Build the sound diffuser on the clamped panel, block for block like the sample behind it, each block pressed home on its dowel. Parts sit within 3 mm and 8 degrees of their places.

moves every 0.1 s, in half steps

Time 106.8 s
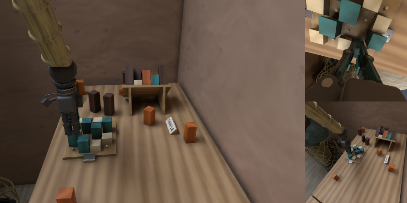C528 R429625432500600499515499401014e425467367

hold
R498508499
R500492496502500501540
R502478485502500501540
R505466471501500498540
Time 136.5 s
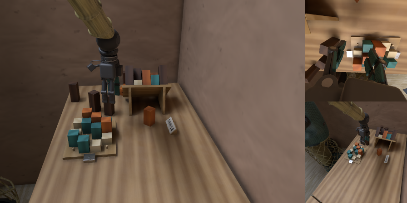C528 R460608468499600500487500401062e430470386

R593516518499538497500e524530534
R596516518499538497500
R598516519501536498500
R602518519501534498500
R591520517501528498500e526544535
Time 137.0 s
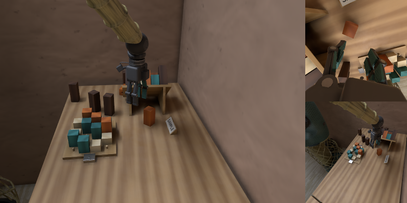C528 R486612473499600500454500411062e437480395

R570520515501518498500e523540525
R541514509501508498500e514526515
R516504504499504497500e505510507
Re499500502
R497498501
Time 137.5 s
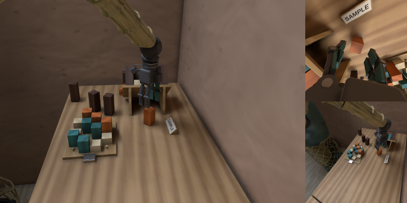C528 R500616475500600500443500418062e440487399

hold
hold
R500518500500498500500
R500534500500496500500
R501544498
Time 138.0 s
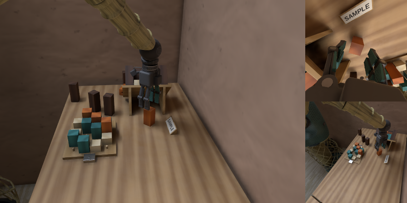C528 R500620475500600500445500417062e441488400

R501540498500498500486
R500528500
R499516502
hold
hold
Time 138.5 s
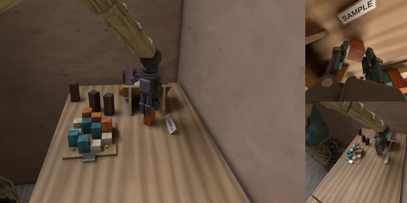C528 R500627475500600500445500416048e443492402

R500498500500500500460
R500500500500500500460
R499500502500500500462
hold
R500494500
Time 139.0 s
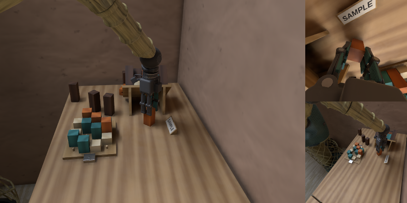C528 R500626475500600500445500416037e443492402

R498470499
R497440498e487470479
R488414493e479454465
R473404482500498500500e468442454
R450418467500488500500e462436442
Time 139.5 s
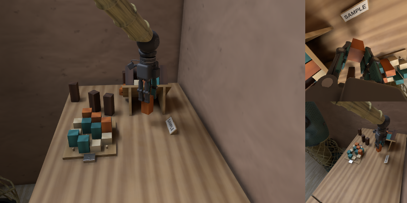C528 R496608472500600500447501415037e438482395

R428438452500478500500e462442430
R415462443499470502500e463452424
R408478439499466502500e466462423
R409490437497464501500e468470422
R410490440497464501500e468476422
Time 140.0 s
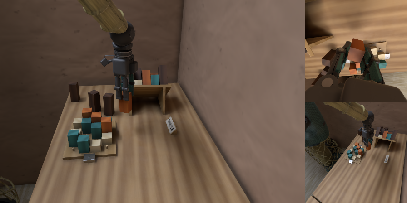C528 R476600458501600501470501405037e428469375

R408490439499462502500e467480421
R408492439499462502500e466482423
R407494438499464502500e466486423
R408498436497466501500e465490425
R415512440497470501500e471496438
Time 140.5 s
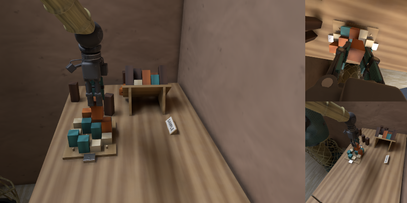C528 R449599440501600501506501400037e418464354

R422528447499476502500e480502454
R448540466499486502500e498506483
R472542484e512508507
R489528496
R497510498
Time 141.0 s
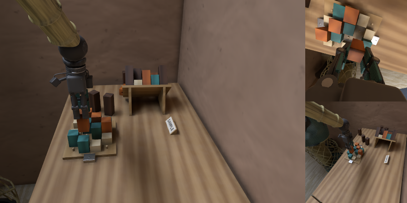C528 R439607433500600500515500401037e417465349

hold
hold
R501508503500498500500
R500518504
R499534502
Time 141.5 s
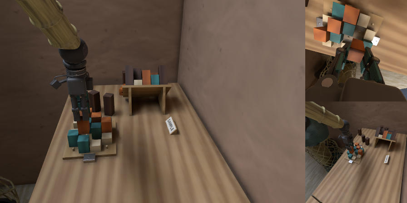C528 R439609433500600500516500401037e419466351

R497548501e525516528
R499548502e526518527
R500540500e520514525
R500528500e514510520
R497522501e513508514
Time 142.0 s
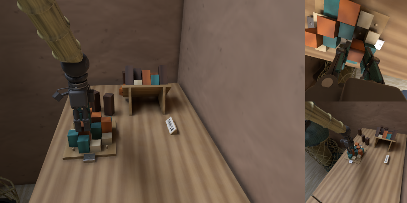C528 R439620433500600500516500401037e424470358

R499518502
R500518500
R500520500
R498518499
R497520501
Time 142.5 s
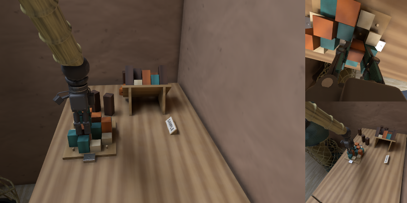C528 R439623433500600500516500401037e426471361

hold
R498510499
R498496499
R498494499
hold
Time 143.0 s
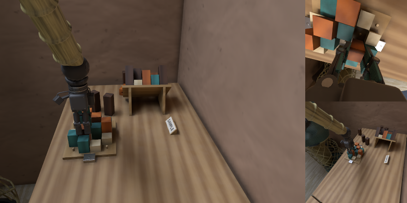C528 R439623433500600500516500401037e426470361

R499494502
hold
R499494502500500500513
Re500504488
hold
R498500499
